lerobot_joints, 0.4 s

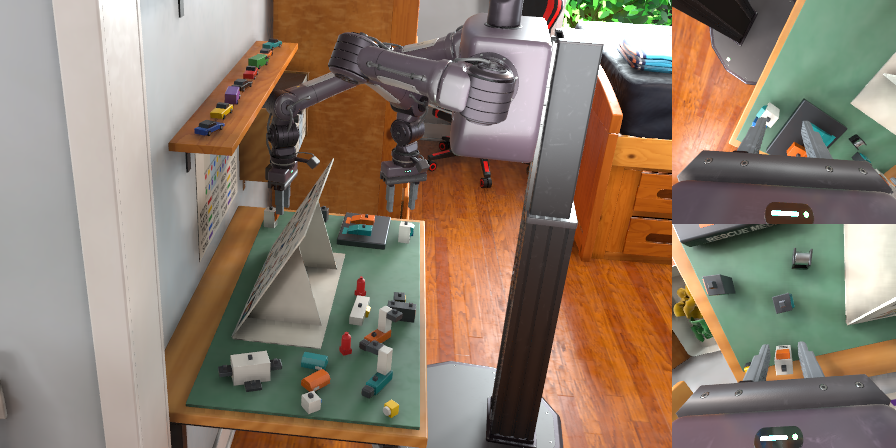R joints 73 14 -94 52 -73 -8 131, 570 -113 74, 0 0 -100, 6 100 0, 40. L joints 96 -17 -119 104 -59 -2 -30, 250 -101 126, 0 0 -100, 86 51 0, 51. Torso joints 736. Base. Camera 95 1689 954, 16 -88 -45, -98 -20 4
{"right_j1.pos": 72.5, "right_j2.pos": 14.3, "right_j3.pos": -94.4, "right_j4.pos": 52.3, "right_j5.pos": -72.6, "right_j6.pos": -8.2, "right_j7.pos": 131.1, "right_grip.pos": 36, "left_j1.pos": 96.2, "left_j2.pos": -17.0, "left_j3.pos": -118.6, "left_j4.pos": 104.0, "left_j5.pos": -59.1, "left_j6.pos": -1.5, "left_j7.pos": -30.0, "left_grip.pos": 46, "t1.pos": 736.2, "forward.pos": 0.0, "left.pos": 0.0, "turn_left.pos": 0.0}

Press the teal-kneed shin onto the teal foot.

{"right_j1.pos": 72.0, "right_j2.pos": 14.0, "right_j3.pos": -93.8, "right_j4.pos": 51.6, "right_j5.pos": -72.6, "right_j6.pos": -8.8, "right_j7.pos": 130.4, "right_grip.pos": 36, "left_j1.pos": 82.9, "left_j2.pos": -20.0, "left_j3.pos": -117.0, "left_j4.pos": 94.4, "left_j5.pos": -66.0, "left_j6.pos": -9.0, "left_j7.pos": -62.6, "left_grip.pos": 46, "t1.pos": 739.7, "forward.pos": -0.1, "left.pos": 0.0, "turn_left.pos": 0.0}
